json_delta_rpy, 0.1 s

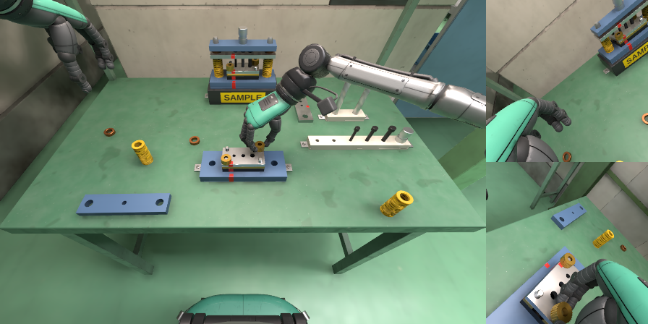R 499 -42 78, 1 1 -100, -23 97 1, 18, tips 14 29 123, 24 61 125, 7 61 125, -11 43 56, -22 42 51. L 517 287 260, -1 0 -100, -100 0 1, 71, tips 15 -4 124, 24 -89 125, 6 -89 125, -10 -40 66, -21 -39 59. Base. Head 0 44. Camera 137 1 463, 62 0 -79, 0 -100 0

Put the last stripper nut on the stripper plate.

{"right": {"position": {"x": 0.7, "y": 0.5, "z": 0.1}, "rotation": {"roll": 0.1, "pitch": -0.1, "yaw": -10.1}, "grip": 0.03}}
